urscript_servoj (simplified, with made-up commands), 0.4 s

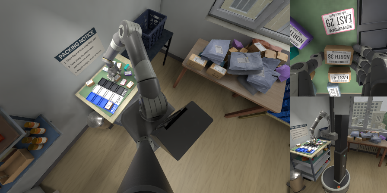R joints 26 70 31 89 -65 43 -81, 639 -32 51, 0 0 -100, -21 98 0, 77, tips 0 -51 176, 30 49 178, 0 50 178, -30 48 178. Torso joints 916. Base. Camera -18 120 982, 27 -24 -93, -66 -75 0
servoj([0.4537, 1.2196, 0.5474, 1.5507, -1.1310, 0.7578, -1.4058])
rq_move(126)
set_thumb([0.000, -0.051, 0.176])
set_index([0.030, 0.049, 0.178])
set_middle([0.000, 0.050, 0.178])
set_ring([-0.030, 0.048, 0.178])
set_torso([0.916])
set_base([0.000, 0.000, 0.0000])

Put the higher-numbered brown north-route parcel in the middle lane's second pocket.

servoj([0.4179, 1.1038, 0.5684, 1.6904, -1.1257, 0.7438, -1.3351])
rq_move(151)
set_thumb([0.000, -0.044, 0.175])
set_index([0.030, 0.044, 0.178])
set_middle([0.000, 0.045, 0.178])
set_ring([-0.030, 0.044, 0.178])
